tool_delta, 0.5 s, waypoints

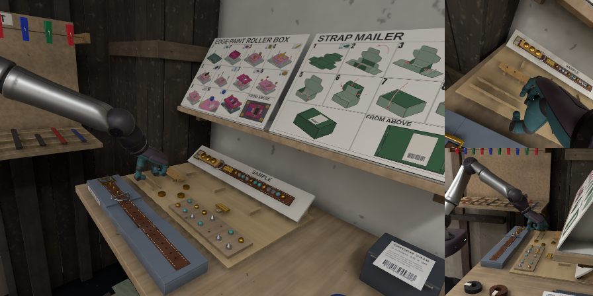R -201 358 757, -11 99 12, 75 1 66, 21, tips 16 21 107, 17 71 107, 6 43 74, -10 40 66, -21 39 59. Base. Camera 402, 2 30 95, 100 -8 0

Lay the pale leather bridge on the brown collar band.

R538604514499501500499t500501500i500500500m500500500r500500500l500500501 B501500500
